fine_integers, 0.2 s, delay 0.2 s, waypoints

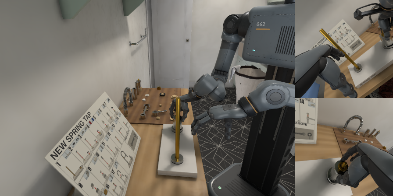R 476 -200 102, 20 3 -98, 18 -98 1, 24, tips 15 19 123, 26 74 125, 6 45 63, -13 42 57. L 540 47 185, 19 -18 -97, -68 68 -26, 96, tips 17 13 122, 29 -106 123, 6 -107 125, -18 -107 121. Base. Camera 983 374 570, -46 -78 -42, -85 53 -6
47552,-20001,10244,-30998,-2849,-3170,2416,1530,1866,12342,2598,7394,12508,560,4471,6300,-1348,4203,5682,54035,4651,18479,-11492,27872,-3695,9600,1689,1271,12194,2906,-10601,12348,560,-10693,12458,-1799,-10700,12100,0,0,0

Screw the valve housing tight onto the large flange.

47602,-20063,10134,-31027,-2848,-3143,2501,1539,1846,12329,2598,7541,12502,560,4473,6291,-1326,4132,5750,54107,4591,18434,-11492,27873,-3688,9600,1689,1270,12194,2906,-10601,12348,560,-10693,12459,-1799,-10701,12100,52,-8,-1
